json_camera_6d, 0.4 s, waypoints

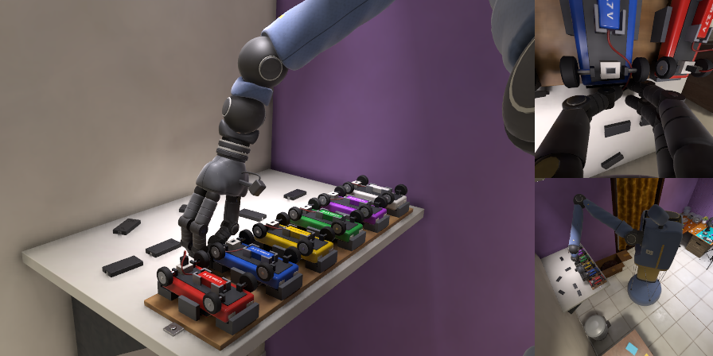R -115 133 850, -28 96 6, -58 -11 -81, 4, tips 0 -13 177, 15 13 179, -15 13 178. Base. Camera 1231, 3 -95 -31
{"arm": {"position": [-0.115, 0.133, 0.850], "rotation": [0.765, 0.259, -0.590, -0.582, -0.113, -0.805], "gripper": 0.004, "thumb": [0.000, -0.013, 0.177], "index": [0.015, 0.013, 0.179], "middle": [-0.015, 0.013, 0.178]}, "base": [0.000, 0.000, 0.000]}

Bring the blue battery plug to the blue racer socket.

{"arm": {"position": [-0.116, 0.125, 0.847], "rotation": [0.765, 0.259, -0.590, -0.583, -0.112, -0.805], "gripper": 0.002, "thumb": [0.000, -0.015, 0.177], "index": [0.015, 0.014, 0.178], "middle": [-0.015, 0.005, 0.178]}, "base": [0.000, 0.000, 0.000]}
